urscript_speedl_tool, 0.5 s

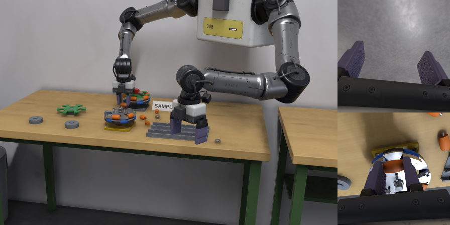R -202 542 1828, 0 100 0, 99 0 -16, 33. L 68 435 1136, 0 100 0, 67 0 -74, 94. Base. Camera 645, 1 31 95, 100 -2 0

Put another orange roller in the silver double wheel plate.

speedl(in_tool([-0.001, 0.000, 0.027, 0.00, 0.00, 0.00]), a=5) # right
rq_move(196) # right
speedl(in_tool([0.000, 0.000, 0.000, 0.00, 0.00, 0.00]), a=5) # left
rq_move(0) # left
set_base([0.000, 0.000, 0.000])
